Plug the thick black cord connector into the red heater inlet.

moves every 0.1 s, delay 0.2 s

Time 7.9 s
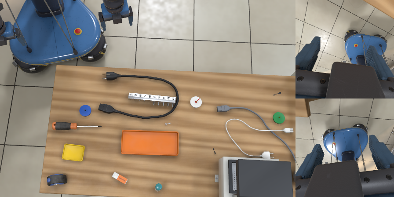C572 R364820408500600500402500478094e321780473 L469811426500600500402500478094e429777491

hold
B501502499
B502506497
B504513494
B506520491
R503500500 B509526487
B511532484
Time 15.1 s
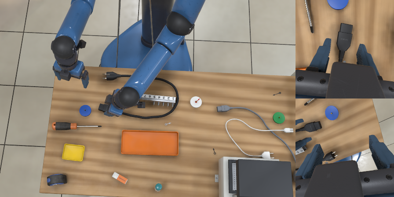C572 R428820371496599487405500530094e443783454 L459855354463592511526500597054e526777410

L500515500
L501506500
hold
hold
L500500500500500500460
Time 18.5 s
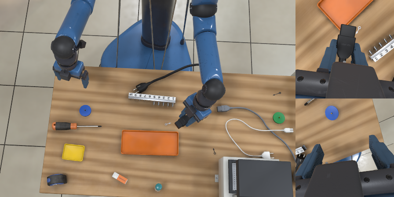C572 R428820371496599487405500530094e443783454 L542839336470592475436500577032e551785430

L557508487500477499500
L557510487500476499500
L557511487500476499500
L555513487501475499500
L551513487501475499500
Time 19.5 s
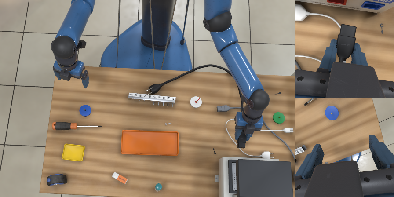C572 R428820371496599487405500530094e443783454 L596851321498592461400500506032e563780413

hold
hold
hold
L503498495
L506497489500500501500
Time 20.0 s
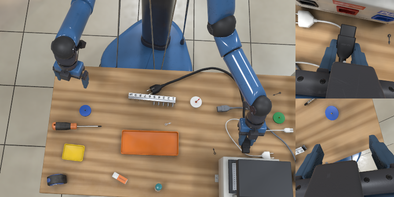C572 R428820371496599487405500530094e443783454 L598853318499592461400500504032e564779410

L505498489
L502499492
L500500494
L500499494
L499499495
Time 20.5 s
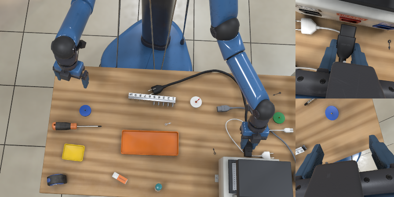C572 R428820370496599487405500530094e443783454 L600853314498592461400499505032e567777406

L499499494
L500499493
L500499492
L500499489499500500500
R500500499 L500499486498500500500
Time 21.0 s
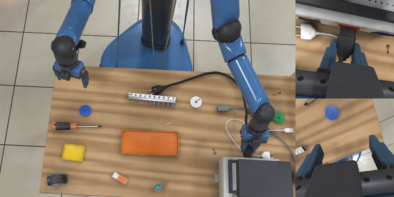C572 R428820371496599487405500530094e443783454 L599852311498592461400499504032e568775402

L500499483
L500499482497500500500
L500499480
L501499478496500500500
L501499478
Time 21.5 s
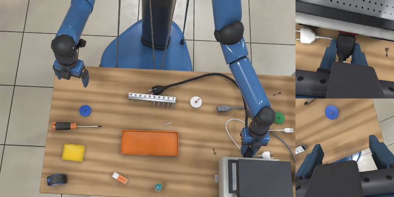C572 R428819371496599487405500530094e443783454 L599852308497592461400499504032e569773399

hold
hold
hold
L500499487497500499500
L500499493
L500499498498500500500
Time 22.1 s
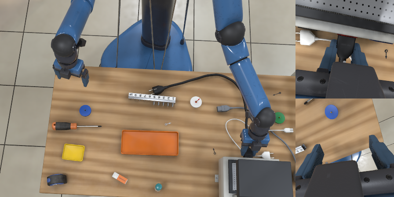C572 R428819372496599487405500530094e443783454 L599852307497592462400499504032e569772397

L500499503499500500500
L499499503
hold
hold
L499499501499501500518
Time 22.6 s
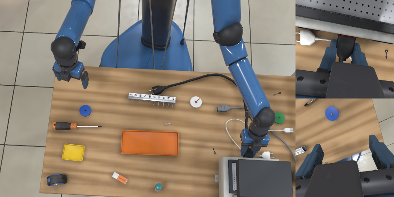C572 R428820370496599487405500530094e443783454 L599852307498592461400499504032e568774399

L499499500499501500524
hold
L500499500
hold
L500500500500500500500
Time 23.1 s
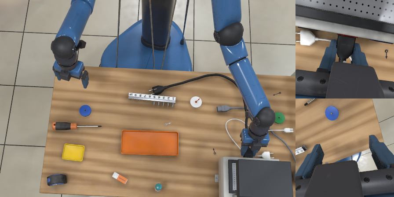C572 R428820371496599487405500530094e443783454 L599852307497592461400499505039e569773399

hold
L500499501
L500490504
L500480509500500500514
L501470514
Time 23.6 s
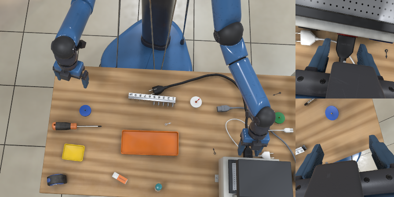C572 R428820371496599487405500530094e443783454 L599852308497592461400499505056e568773400

L501462517
L500460518
L500463518
L501469515
L501477511
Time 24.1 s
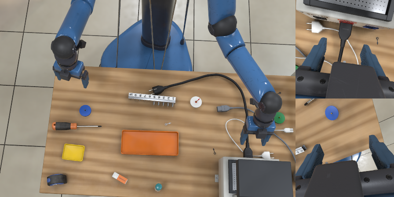C572 R428820371496599487405500530094e443783454 L600833316498592460400500505070e565779409

L500488506
L500496502
hold
hold
hold
